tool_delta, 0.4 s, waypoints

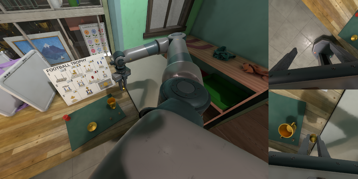R -86 542 473, -1 100 0, 75 1 67, 26. L -501 312 -174, 0 100 0, 23 0 97, 128. Base. Head -55 50. Camera 707, 0 76 65, 100 0 0

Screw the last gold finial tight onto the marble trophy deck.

R428653476499499463474 L500500500 B500500500
